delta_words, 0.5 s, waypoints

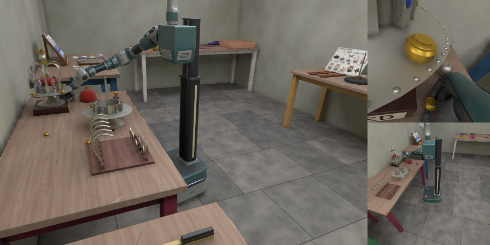R -800 582 1629, -3 96 -27, -99 1 12, 16, tips 17 25 106, 17 69 107, 6 43 74, -10 40 66, -21 39 60. Base. Camera 1308, 1 40 92, 100 -3 0

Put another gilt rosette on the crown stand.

R down 1 tipaway 0 close 7t500505501i500495501m500500499r500500500l500500500 B500500500
